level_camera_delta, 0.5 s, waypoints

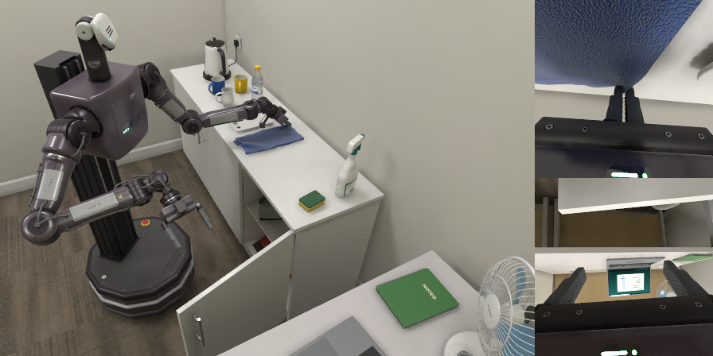R -214 926 819, 56 57 -60, 73 0 68, 110. L 136 1048 1709, 62 70 35, -50 0 87, 4. Camera 1802, 2 64 77, 100 -2 0

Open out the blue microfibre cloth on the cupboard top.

R500500500 L503475496500500500499
